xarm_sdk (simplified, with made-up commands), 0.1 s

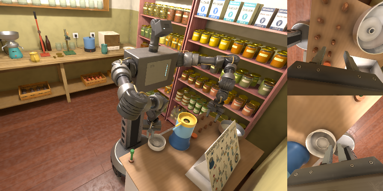R 355 -196 944, 0 0 -100, -57 -82 0, 16. L 481 294 986, 0 0 -100, 100 9 0, 58. Base. Camera 817 -680 1685, -64 54 -55, 59 80 11
right.set_servo_cartesian([354.9, -196.3, 944.4, -179.9, 0.1, -34.8])
right.set_gripper_position(125)
left.set_servo_cartesian([480.7, 293.9, 985.7, -179.8, 0.0, 95.3])
left.set_gripper_position(445)
base.move(0.0, 0.0, 0.0)

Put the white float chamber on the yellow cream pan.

right.set_servo_cartesian([354.9, -196.6, 937.0, -179.8, 0.0, -34.8])
left.set_servo_cartesian([480.5, 294.1, 985.6, -179.8, 0.0, 95.3])
base.move(-0.1, 0.0, 0.0)
